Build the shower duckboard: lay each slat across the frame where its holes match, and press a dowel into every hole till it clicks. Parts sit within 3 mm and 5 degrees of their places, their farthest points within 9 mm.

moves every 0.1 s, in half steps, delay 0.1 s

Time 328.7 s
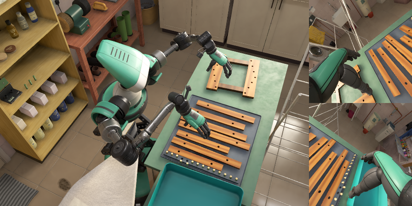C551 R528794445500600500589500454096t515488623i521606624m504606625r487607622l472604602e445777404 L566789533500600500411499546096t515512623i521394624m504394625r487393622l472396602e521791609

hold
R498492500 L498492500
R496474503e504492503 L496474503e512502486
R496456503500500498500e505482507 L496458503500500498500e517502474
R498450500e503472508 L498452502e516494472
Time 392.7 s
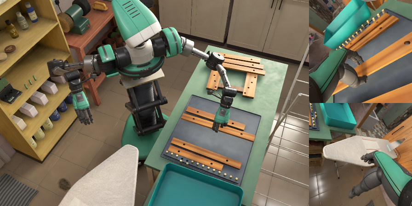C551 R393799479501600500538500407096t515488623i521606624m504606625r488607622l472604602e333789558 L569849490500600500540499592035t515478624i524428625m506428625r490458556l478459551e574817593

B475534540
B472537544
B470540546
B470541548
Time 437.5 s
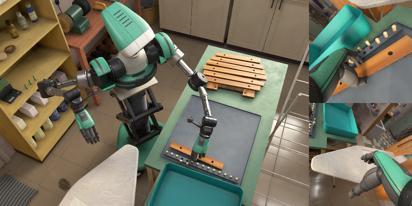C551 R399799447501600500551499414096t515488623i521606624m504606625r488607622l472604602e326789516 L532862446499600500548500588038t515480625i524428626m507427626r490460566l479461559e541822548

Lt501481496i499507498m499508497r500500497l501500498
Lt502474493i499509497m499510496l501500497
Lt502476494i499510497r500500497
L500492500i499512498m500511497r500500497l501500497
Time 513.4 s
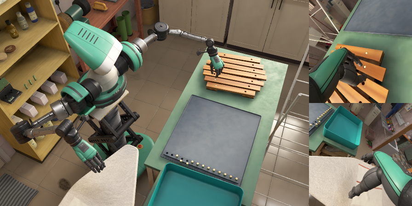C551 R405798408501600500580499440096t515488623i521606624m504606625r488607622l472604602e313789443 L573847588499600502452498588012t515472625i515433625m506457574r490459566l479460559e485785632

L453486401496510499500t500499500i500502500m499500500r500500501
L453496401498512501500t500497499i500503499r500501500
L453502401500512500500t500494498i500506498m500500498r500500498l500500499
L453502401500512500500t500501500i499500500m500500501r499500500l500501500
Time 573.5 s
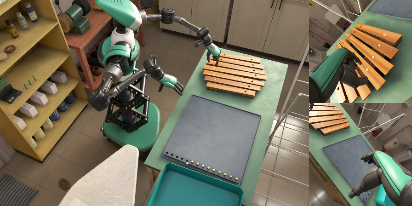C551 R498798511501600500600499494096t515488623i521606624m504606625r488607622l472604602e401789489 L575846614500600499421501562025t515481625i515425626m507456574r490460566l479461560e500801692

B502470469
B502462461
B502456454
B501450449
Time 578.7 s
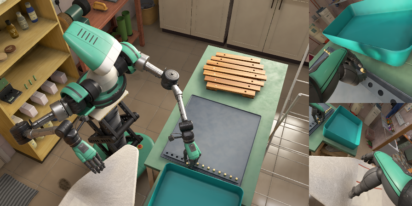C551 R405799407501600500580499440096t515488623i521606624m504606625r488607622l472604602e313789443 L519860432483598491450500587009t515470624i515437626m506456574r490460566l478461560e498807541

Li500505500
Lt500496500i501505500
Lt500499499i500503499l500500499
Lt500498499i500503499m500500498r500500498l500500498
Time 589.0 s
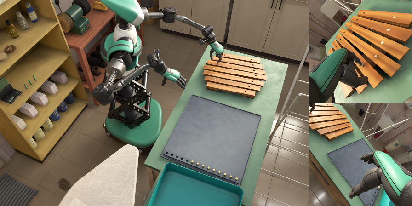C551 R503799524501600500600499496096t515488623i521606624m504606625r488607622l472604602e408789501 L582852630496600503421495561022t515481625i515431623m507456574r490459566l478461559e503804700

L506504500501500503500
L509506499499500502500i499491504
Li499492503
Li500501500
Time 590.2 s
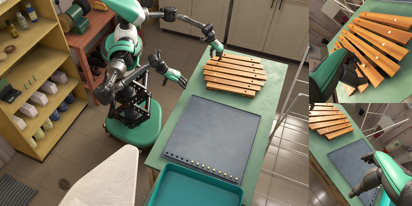C551 R504799524501600500600499496096t515488623i521606624m504606625r488607622l472604602e408789501 L581847630498600503420496560024t515480625i515426626m507456574r490459566l478461559e503802703

L503492497
L501498498499500497500
hold
hold
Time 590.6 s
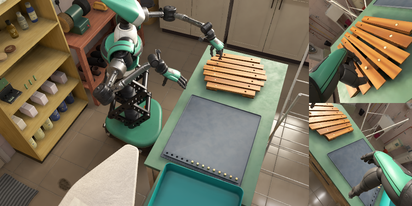C551 R504799524500600500600500496096t515488623i521606624m504606625r488607622l472604602e408789501 L582845630500600501420500560024t515480625i515426626m507456574r490459566l478461559e503802704

hold
L502504501t500499500i500501500
L510516495t500495500i500506500
L516528488
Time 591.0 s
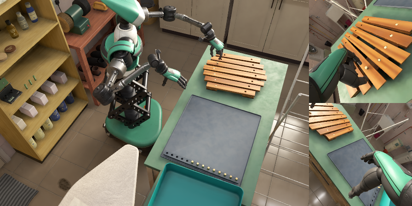C551 R504799524501600500600499496096t515488623i521606624m504606625r488607622l472604602e408789501 L583846629500600501420500560022t515479625i515427626m507456574r490459566l478461559e503802703

L518536485t500494500i500506500
L516536488t500498499i500502499e503506476
L510532495t500494499i501507499m500500499r500500499l501500499
L504522499498502499500t500498500i500502500m499500500r500501500l501500500
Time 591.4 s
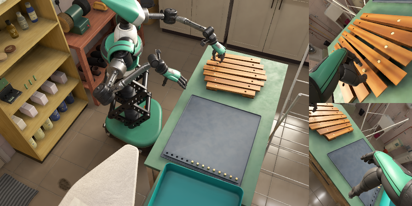C551 R504799524501600500600499496096t515488623i521606624m504606625r488607622l472604602e407789501 L586853627500600501420500560013t515473624i515434625m507456574r490459566l478461559e504804698

L499516502t500498500i500502500
L500504500t500501500i500499500m500500501l500500501
R500500500
hold
hold
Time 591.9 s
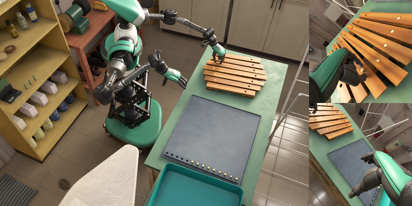C551 R504799524501600500600500496096t515488623i521606624m504606625r488607622l472604602e407789501 L586855627500600500421500561011t515472624i516435625m506456575r490460566l478461560e504805697

hold
Lt500496500i500504500
Li501508500
Lt500496500i500504500
Lt500497500i500504500
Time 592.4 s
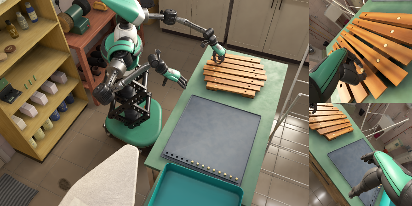C551 R504799524501600500600500496096t515488623i521606624m504606625r488607622l472604602e407789501 L586855627500600500421500561005t515468624i516441625m506456575r490460566l478461560e504805698

Lt500497500i500503500
Lt499497500
Lt499496500
Lt500497499i500504499m500500499r500499499l500500499
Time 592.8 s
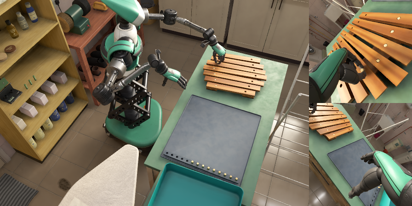C551 R504799524501600500600499496096t515488623i521606624m504606625r488607622l472604602e407789501 L586855627500600500421500561002t515466624i516442626m506456575r490460566l478461560e504805698

L498502499m500500497r500500497l501500497
L498504499t501496499i501506499
L496504499m500500497r500500497l501500497
L497504497i501504499m500500497l500499498
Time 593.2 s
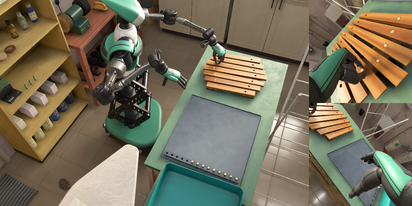C551 R504799524501600500600499496096t515488623i521606624m504606625r488607622l472604602e407789501 L586855627500600500421500561001t515466624i516443626m506456572r490460563l479461557e503805698

Lm500500497r500499498
L502504501
L503504503
L501504503
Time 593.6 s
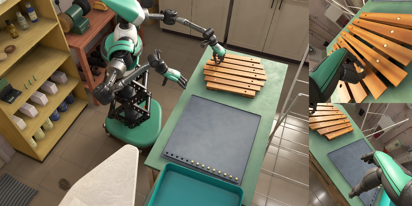C551 R504799524501600500600499496096t515488623i521606624m504606625r488607622l472604602e407789501 L586855627500600500421500561001t515466624i516443626m506456569r490459561l479460555e504805697

hold
hold
Lt501497499i500503499
L499502502t500499500i500501500
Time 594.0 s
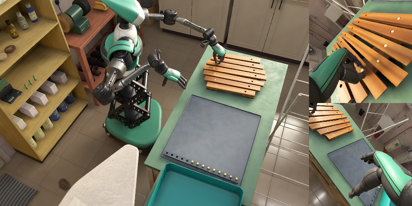C551 R504799524501600500600499496096t515488623i521606624m504606625r488607622l472604602e407789501 L586855627500600500421500561001t515466624i516443626m506456569r490459561l479460555e504805697

Lt500501500i500499500
L500500500t500501500i500498500
L500490500t500502500i500498500
L499478502501500503500t500503500i500497500
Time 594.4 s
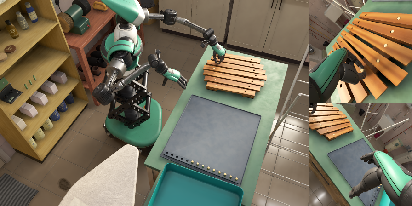C551 R504799524501600500600500496096t515488623i521606624m504606625r488607622l472604602e407789501 L586855627500600500421500561004t515468625i516442626m506456569r490459561l479460555e504805697

L492472506505500506500t500505500i499493500m500500501r500500501l500500501
L484476510508500509500t500510500i499488500m500500502r500500502l500500502
L484482510507500511500t500512500i499486500l500501503
L489486509507500511500t500508500m500500502r500500502
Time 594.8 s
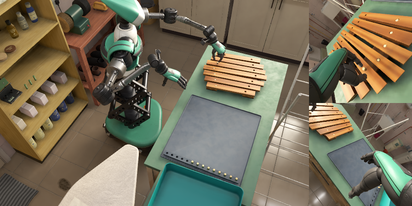C551 R504799524501600500600499496096t515488623i521606624m504606625r488607622l472604602e407789501 L583850629494600504421493561019t515477625i515430626m507456570r490459563l478460557e504802698

L494492505m500500502r500500502l501501502
Li500499500m500500503r500500502
hold
Lr500500501
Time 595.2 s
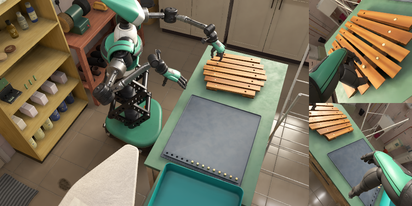C551 R504799524501600500600499496096t515488623i521606624m504606625r488607622l472604602e407789501 L582849629492599506421490560025t515481625i515425626m507456573r490460565l479461559e504801697

L497500501
L492508506500498500500m500500501
L488516511
L491520510
L496520505
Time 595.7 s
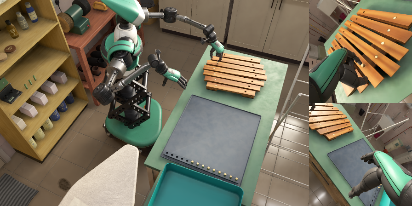C551 R504799524501600500600499496096t515488623i521606624m504606625r488607622l472604602e407789501 L581851631492599506420490560025t515481625i515426626m507456574r490460566l479461559e504802700

L497522501
L499526504502500501500
L498526506
L498526506
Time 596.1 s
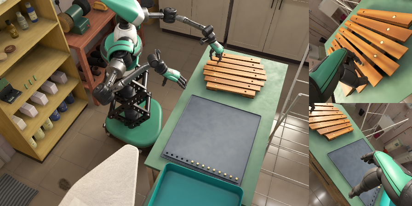C551 R504799524501600500600499496096t515488623i521606624m504606625r488607622l472604602e407789501 L581852630494600505420492560025t515481625i515426625m507456574r490460566l479461559e503803700

hold
hold
L498512506
L498496506
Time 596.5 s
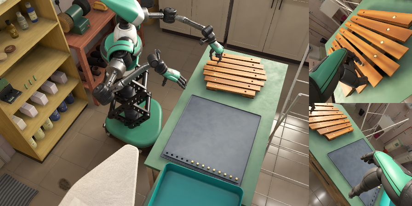C551 R504799524501600500600499496096t515488623i521606624m504606625r488607622l472604602e407789501 L581852630494600505420492560025t515481625i515425625m507456574r490460566l479461559e503803700

L502482501498500499500i500501500
L508468496492500491500e500488515
L506468495493500489500
L503478497494500492500
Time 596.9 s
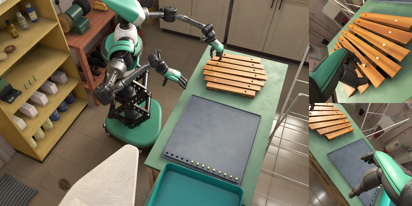C551 R504799524501600500600499496096t515488623i521606624m504606625r488607622l472604602e408789501 L582847630498600502420498560025t515481625i515426625m507456574r490460566l479461559e503802703

L503488497
hold
hold
hold
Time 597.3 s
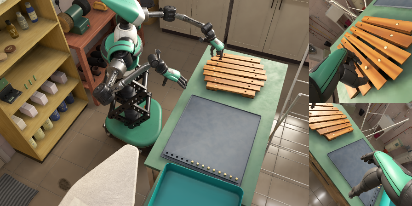C551 R504799524501600500600499496096t515488623i521606624m504606625r488607622l472604602e408789501 L583846630500600500420500560025t515481625i515426625m507456574r490460566l479461559e503802703

L506512494t500496500i500502500
L515524486t500494500i500505500
L518534485501500498500
L514534488t500495500i500505500
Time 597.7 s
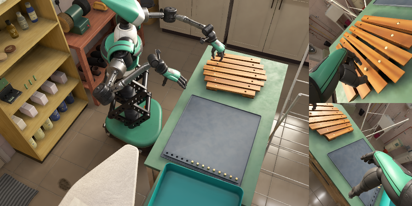C551 R504799524501600500600499496096t515488623i521606624m504606625r488607622l472604602e408789501 L585850627500600500420500560018t515476625i515430625m507456574r490460566l479461559e504803699

L506530494t500496500i500505500
L501520498t500496499i500504499m500500499
L499512502t500498500i500502500m499500500
Lt500497499i500502499
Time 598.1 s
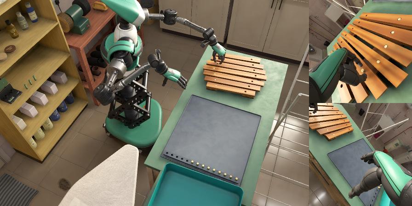C551 R504799524501600500600499496096t515488623i521606624m504606625r488607622l472604602e408789501 L586855627501600500420500560011t515472624i515435625m506456574r490460566l479461559e504805697

Lt501494499i501506499m500500498r500500498l500500499
Lt500499500i499500500m501500500r500500501l500500501
Li499498501m500500501r500500501l500500501
Lt499498501i499501501
